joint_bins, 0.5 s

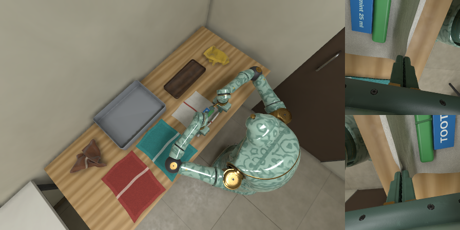R joints 118 30 -80 115 -114 124 -46, 454 -89 58, -18 0 -98, 98 2 -18, 2. L joints 119 36 -81 119 -113 126 -48, 452 126 59, -18 2 -98, -98 -1 18, 2. Torso joints 90. Base. Camera 379 428 1180, 25 -22 -94, -72 -70 -2

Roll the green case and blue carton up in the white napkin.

137 116 110 71 145 145 77 12 138 115 109 73 143 146 78 0 128 128 128 128
